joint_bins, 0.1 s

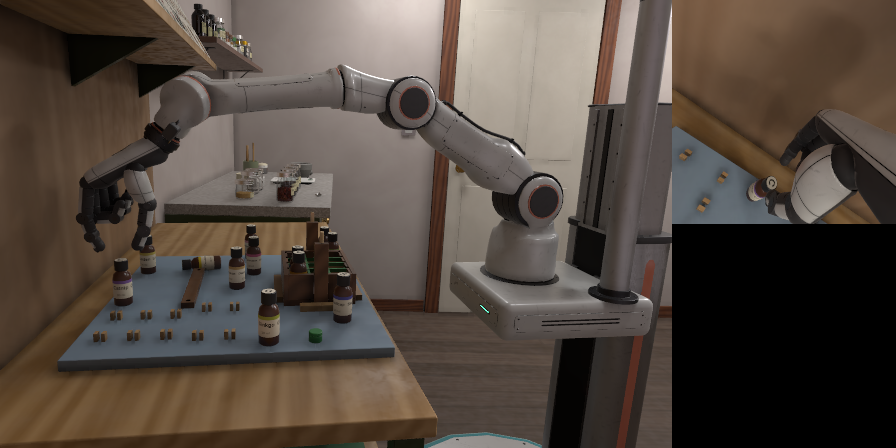R joints -6 51 45 -19 55 -7, 903 96 140, 0 0 -100, 100 1 0, 26, tips 21 33 176, 22 100 178, 9 62 105, -14 57 94, -30 55 84. Torso joints 484. Base. Camera 626 1004 365, -13 -97 -21, -99 13 2

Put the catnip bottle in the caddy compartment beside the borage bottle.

128 128 131 129 124 130 38 128 130 128 128 127 128 128 128 128 128 128 128 128 128 128 128 128 128 128
